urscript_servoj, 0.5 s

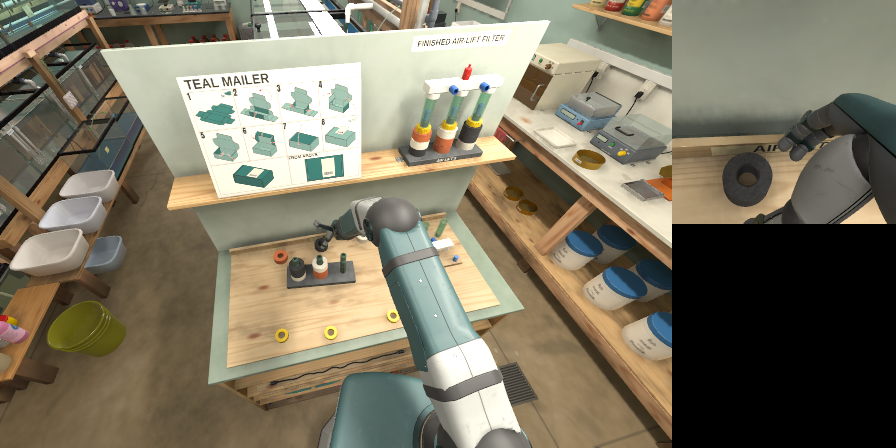R joints -31 66 81 -1 46, 624 374 973, -12 43 -89, 98 -9 -18, 69, tips 15 5 124, 21 88 125, 4 89 125. Torso joints 860. Base. Head 14 49. Camera 15 191 1808, 63 15 -76, 23 -97 0
servoj([-0.5344, 1.1500, 1.4062, -0.0240, 0.8109])
rq_move(73)
set_thumb([0.015, 0.005, 0.124])
set_index([0.021, 0.088, 0.125])
set_middle([0.004, 0.089, 0.125])
set_torso([0.860])
set_base([0.000, 0.000, 0.0000])
set_head([0.2359, 0.8636])

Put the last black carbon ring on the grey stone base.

servoj([-0.5948, 1.2207, 1.3476, -0.0405, 0.8087])
